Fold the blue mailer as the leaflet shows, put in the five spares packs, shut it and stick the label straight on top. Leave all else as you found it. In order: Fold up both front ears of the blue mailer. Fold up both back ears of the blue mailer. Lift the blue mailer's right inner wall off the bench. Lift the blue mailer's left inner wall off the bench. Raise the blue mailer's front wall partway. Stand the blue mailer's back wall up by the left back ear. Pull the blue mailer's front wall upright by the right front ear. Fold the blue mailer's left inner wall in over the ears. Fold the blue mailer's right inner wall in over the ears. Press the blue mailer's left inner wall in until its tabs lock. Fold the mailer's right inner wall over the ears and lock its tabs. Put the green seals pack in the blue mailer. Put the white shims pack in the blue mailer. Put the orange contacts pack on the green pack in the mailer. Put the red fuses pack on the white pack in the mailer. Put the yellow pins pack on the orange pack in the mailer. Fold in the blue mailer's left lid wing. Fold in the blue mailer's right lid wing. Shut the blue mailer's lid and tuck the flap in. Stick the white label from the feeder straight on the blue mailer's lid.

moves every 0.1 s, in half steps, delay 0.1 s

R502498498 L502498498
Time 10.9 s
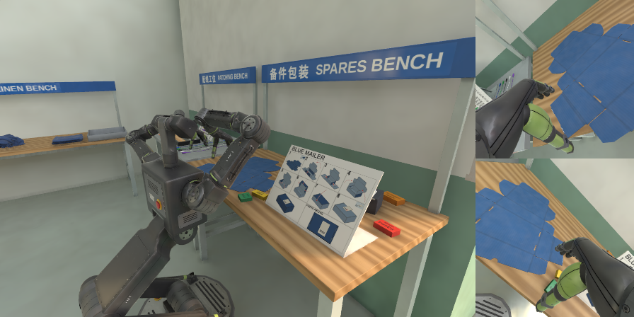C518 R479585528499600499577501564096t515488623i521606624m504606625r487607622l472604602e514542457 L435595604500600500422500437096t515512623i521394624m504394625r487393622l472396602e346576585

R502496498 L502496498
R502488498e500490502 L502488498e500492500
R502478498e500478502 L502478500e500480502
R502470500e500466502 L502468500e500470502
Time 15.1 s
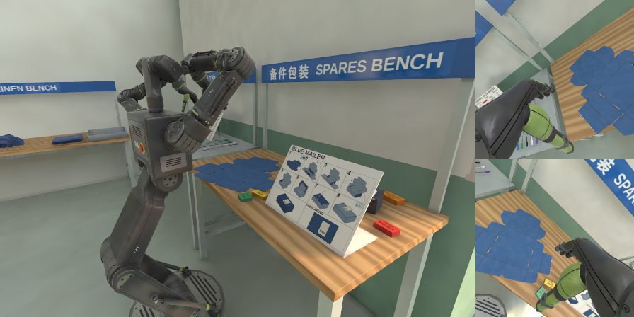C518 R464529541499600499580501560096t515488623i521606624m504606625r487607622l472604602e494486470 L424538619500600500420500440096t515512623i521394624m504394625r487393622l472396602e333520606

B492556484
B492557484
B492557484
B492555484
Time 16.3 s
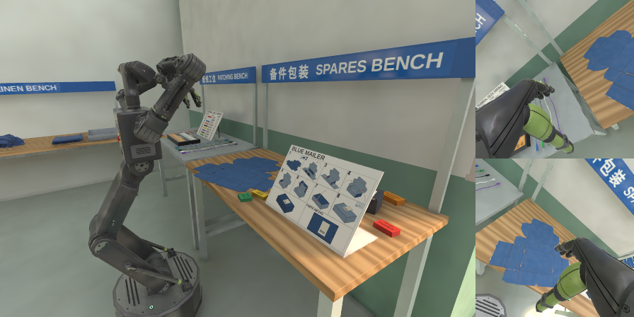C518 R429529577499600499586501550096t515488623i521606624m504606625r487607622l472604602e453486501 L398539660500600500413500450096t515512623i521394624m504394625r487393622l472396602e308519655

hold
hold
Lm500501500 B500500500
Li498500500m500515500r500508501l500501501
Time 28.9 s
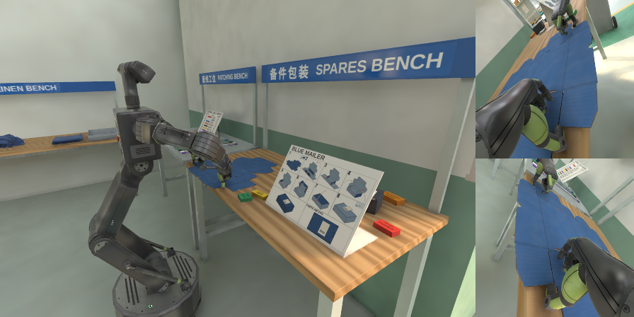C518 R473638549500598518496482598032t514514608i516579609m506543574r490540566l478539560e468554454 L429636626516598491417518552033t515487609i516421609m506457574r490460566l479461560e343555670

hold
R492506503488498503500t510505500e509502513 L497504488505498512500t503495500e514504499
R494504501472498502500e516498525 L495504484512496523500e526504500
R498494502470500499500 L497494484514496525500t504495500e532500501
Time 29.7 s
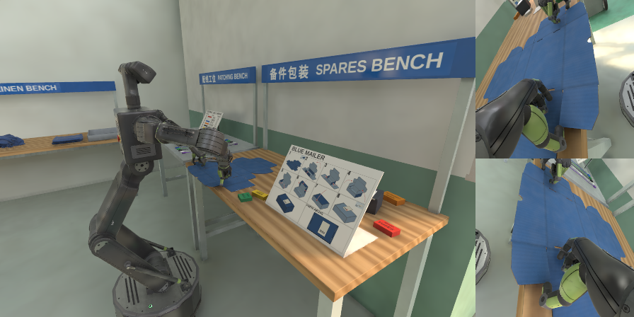C518 R473634549500600497494503600033t521513609i516579609m506543574r490540566l478539560e471551458 L428633625498600501414497552033t515487610i516421609m506457574r490460566l479461560e347554671

R485454517532502501500t500508498 L508454477482500472500
R480460524530502503500t499508498 L513460469484500475500t505492497
R477470532520500502500t499509498 L519468462489500483500
R476488542512502501500 L528486454493498491500t506491498
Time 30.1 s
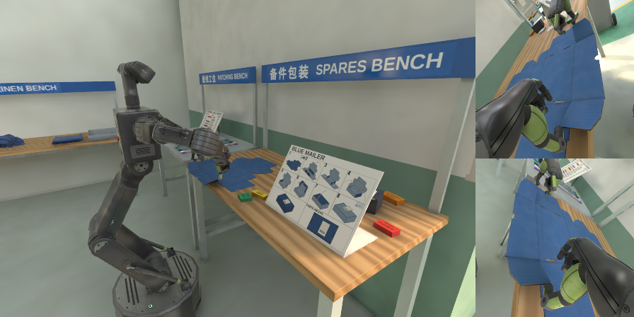C518 R470625553499599516495484599033t517513608i516579609m506543574r490540566l478539560e468551453 L430624621514599493416516551033t513487608i516421609m506457574r490460566l479461560e342553670

R476506550506506503500t501508499 L532508449494494497500
R475522556502514504500t501508500 L537524447496486500500t506493499
R479532560500524502500 L540536453498476502500t506498501
R485548561502532500500t500500503 L540544459498468500500t503507503
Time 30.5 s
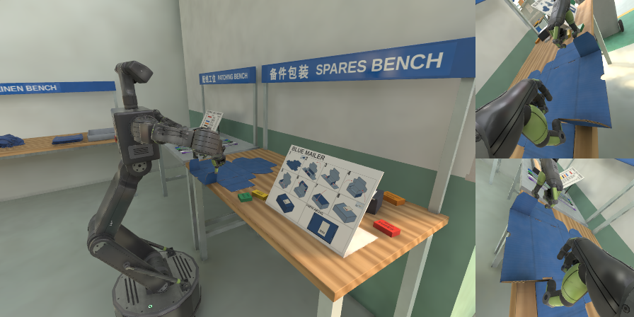C518 R464620562500598518501482598021t519525605i516579609m506543574r490540566l478539560e472556460 L436620610516598493413517546020t519474604i516421609m506457574r490460566l479461560e351560670

R482540565506534501500t498495502 L542530455498466496500t500507503
R474532546506526499500t499495502 L526532458498476496500t498506502
R478536528t499495501 L515538465500488496500t499506502
R483536515504504498500t499496501 L506536476t498505501
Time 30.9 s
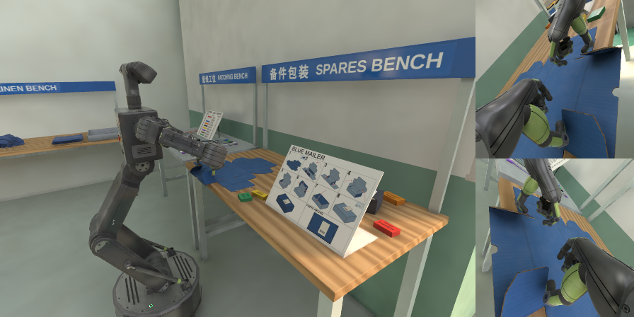C518 R461630573503598517519482597027t516519608i516579609m506543574r490540566l478539560e472569468 L444629603517598494406518529029t520483608i516421609m506457574r490460566l479461560e358572666

R491530509t499497500 L503528486t498503501
R497516506t500497500 L502516496t497502500
R500504502 L500506502t498501501
R507476489500498500500e505472488 L493480513500502500500t498501501e491476511
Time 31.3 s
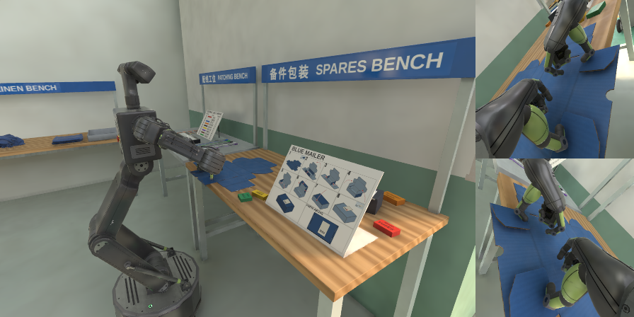C518 R459636575504598519520481596031t515515608i516579609m506543574r490540566l478539560e471575471 L445634599518598495406519527032t517486608i516421609m506457574r490460566l479461560e361577663

R515444471500494500500 L484448529500506500500e474446524
R518436455500484498500 L473434538500516498500e459426529
R517450447498472500500 L462446541500528500500t500499500
R516454453498468500500t500501499 L465452539500532500500
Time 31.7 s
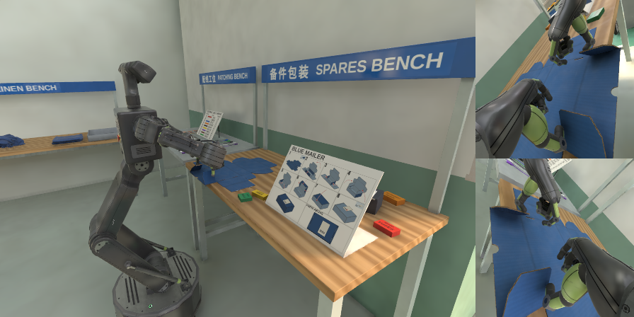C518 R462626568503598519512481597032t516513609i516579609m506543574r490540566l478539560e472560462 L441625606517598494408519535033t515487609i516421609m506457574r490460566l479461560e353563669

R517450463500470500500 L475450534498530500500
R516454477500480500500 L488454523498520500500
R511462491 L499460514
R504476498500498502500 L500476504
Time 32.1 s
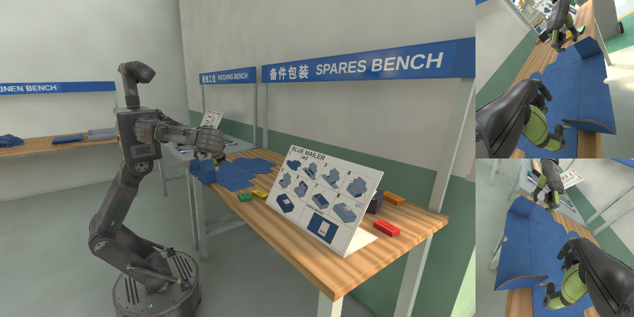C518 R466617562500598519496481598032t516514608i516579609m506543574r490540566l478539560e471549458 L436616612517598490416519550032t515486609i516421609m506457574r490460566l479461560e348553671

hold
hold
hold
hold
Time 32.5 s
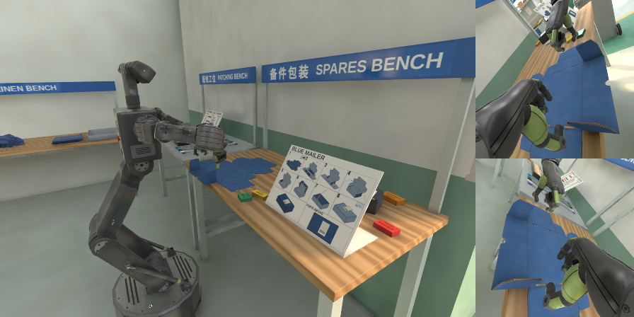C518 R467615562499598519495481598032t516514608i516579609m506543574r490540566l478539560e471548457 L436613612516598490416519551032t515486609i516421609m506457574r490460566l479461560e347551671

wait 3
R544502508500496500500 L527502532500504500500
R589504516500492500500 L556504569500508500500
R611508521500490500500 L573508585500510500500
R607516521500490500500 L571516582500512498500
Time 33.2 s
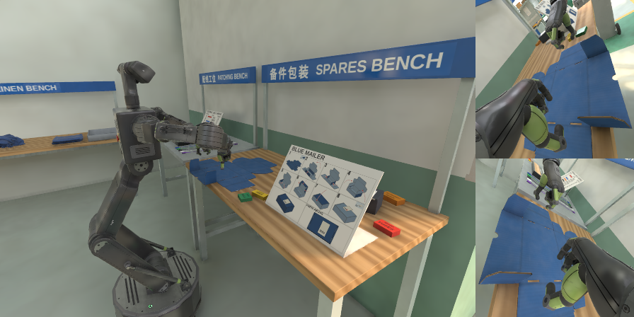C518 R479616564498598519491481598032t516514608i516579609m506543574r490540566l478539560e473549463 L444614622515598490418519554032t515486609i516421609m506457574r490460566l479461560e353551670

R601524519502490500500 L566526578500512498500
R597530518502490498500 L562532578500510498500
R597538518500490498500e516542570 L560538575500510500500
R595546516500492498500e515542582 L558546573502508500500
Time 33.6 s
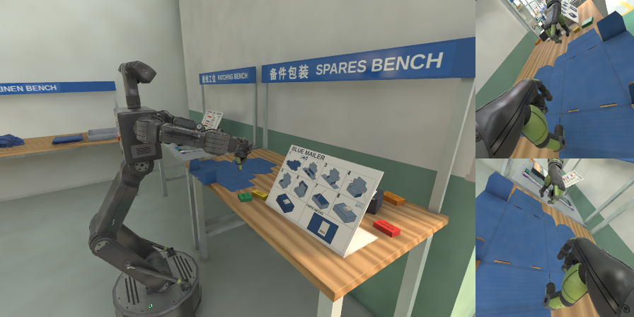C518 R501622569496598519484481597032t516514608i516579609m506543574r490540566l478539560e477559475 L459621639515598488422519560032t515486609i516421609m506457574r490460566l479461560e364560668

R587550515500492498500e510544589 L555550567502508500500
R575552514498494498500e504546597 L547552558502506500500
R543550510494496497500e498530576 L529550533506504503500
R512546505490500495500 L511546507508502505500
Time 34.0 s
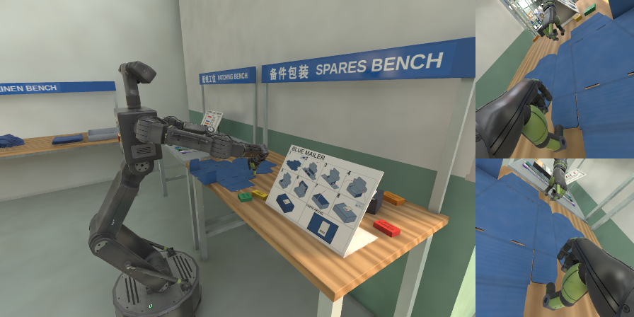C518 R517632572495598518479481596032t516514608i516579609m506543574r490540566l478539560e478566489 L470631651513598487426518564032t515486609i516421609m506457574r490460566l479461560e376567662

R493528509 L505528486508500505500
R485508517 L508508479
R487500515 L508502483t501500500
Rt500500501 L503502492
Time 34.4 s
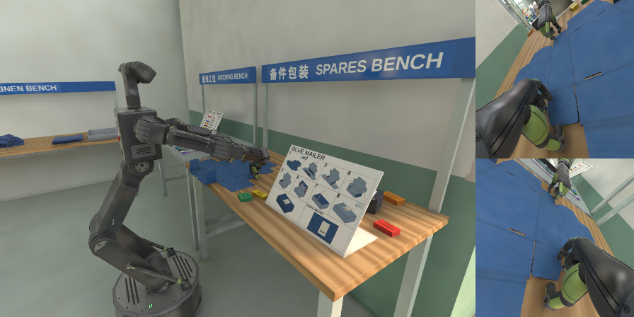C518 R517639575497599514478486597032t515514608i516579609m506543574r490540566l478539560e478569496 L473637650510599491426514566032t514486608i516421609m506457574r490460566l479461560e382570659

hold
hold
Lt502499500
R498500502498500500500
R496498506486500497500 L503498492507500511500
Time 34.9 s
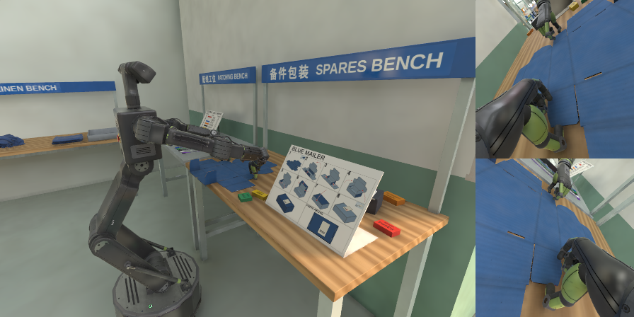C518 R517639575497599513478486597032t516514608i516579609m506543574r490540566l478539560e478568496 L473637650510599491426513566032t515486608i516421609m506457574r490460566l479461560e382570659

R493492507472500494500t500501500 L505492488518500522500t502499501e537462491
R493482509474500494500 L505480486518498520500e533456495
R491470507484500497500 L505468488511498511500e524464496
R489462509502500500500t501503499 L503462486498500498500t501497499
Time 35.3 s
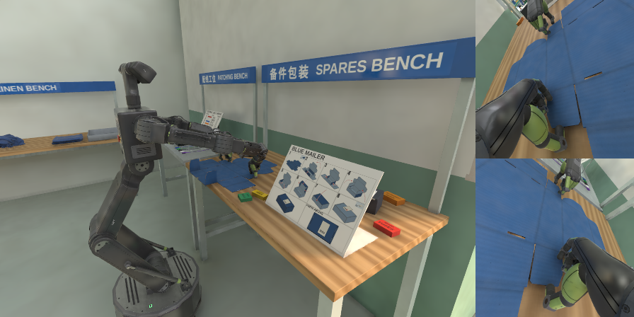C518 R518637575501600497478503597033t515513609i516579609m506543574r490540566l478539560e479562500 L473636650498600502425497566034t516488610i516421609m506457574r490460566l479461560e387562658

R487454513520500504500 L506456482487500485500t501496498
R485454517532500507500t501504498 L506456476480500476500
R482456523533500509500 L513456471478500474500t502495497
R475470532524500506500t502505498 L519468462483500483500
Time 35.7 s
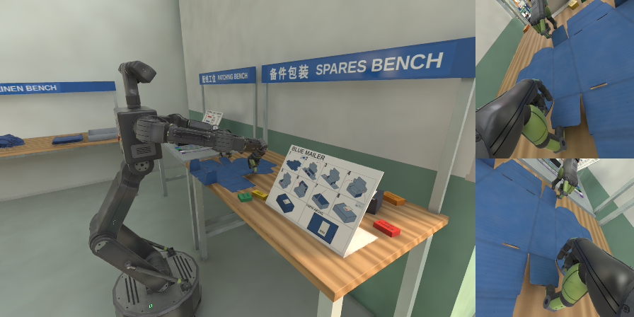C518 R516628578498599512478488597033t514513609i516579609m506543574r490540566l478539560e479562493 L475627647509599493426512566034t515488609i516421609m506457574r490460566l479461560e381563661

R472484542 L526486454491498493500t502495498
R470500550504508504500e502496520 L531500446496490498500t502495499
R471516554502518504500 L535518447498482500500t501496500
R476528550500528502500 L534530453498472502500
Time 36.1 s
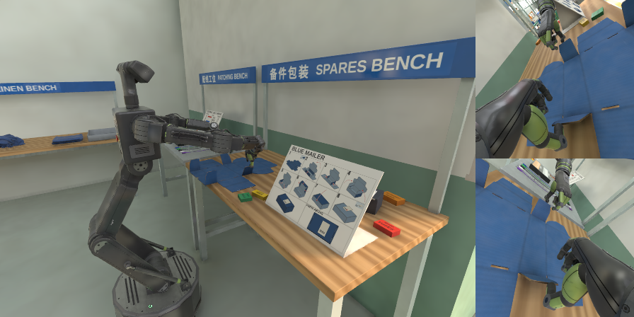C518 R512621584497598519481481596030t515516607i516579609m506543574r490540566l478539560e480561495 L479619641515598489424519563029t516483606i516421609m506457574r490460566l479461560e383562660

R484536547500536502500t502498502 L533538463498464502500t500502502e516484495
R490542541500538504500t501494503 L530542472498460500500t499508503e516468495
R489528539502538502500t500494502 L532516473498460496500t499505502
R479524534504532498500t500496501 L521522466500470496500t500504501
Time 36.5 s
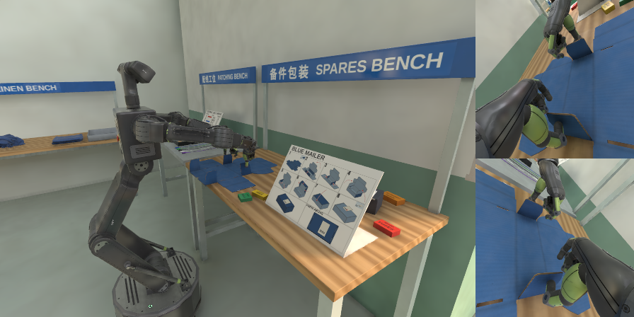C518 R509626594500598518504482598029t517517608i516579609m506543574r490540566l478539560e480557498 L486625633516598492411518543029t516483607i516421609m506457574r490460566l479461560e387557659

R471538532504522498500 L515536461500480496500t499503501
R478544524 L511542471500490498500e539510471
R491536515t500499500 L507536485e522526482
R497522506 L503522494e505520492
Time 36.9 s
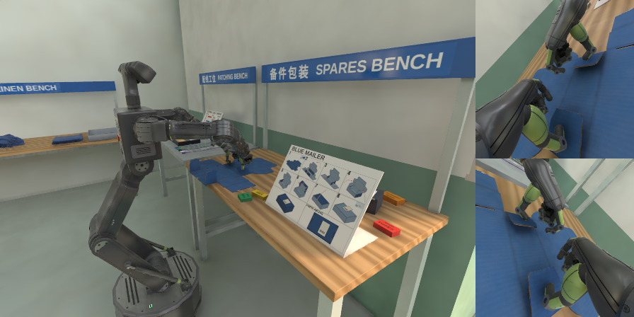C518 R505635602503598519520481596033t517513608i516579609m506543574r490540566l478539560e480554507 L491633626518598494406519528033t515487609i516421609m506457574r490460566l479461560e396552653

R500502500 L498502498t500499500e502510498
R503474484500496498500t499500501 L489474511500504500500
R513442469500490500500e506484456 L480444526500510500500
R516436459500480500500e503510442 L471438534500520500500
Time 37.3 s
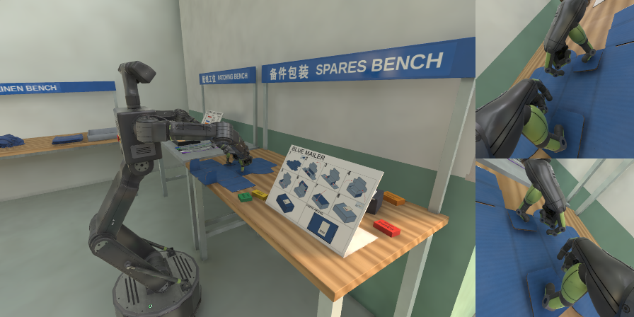C518 R506633600504598519519481596033t516513608i516579609m506543574r490540566l478539560e481552503 L490631628518598494406519529032t515486608i516421609m506457574r490460566l479461560e392553656

R510454459500468500500t500501500e498540452 L465456529500532500500
R509470461500462498500 L468472523500538500500
R507472468502460500500 L476474518498540500500
R506472474500464500500 L481470516498536500500
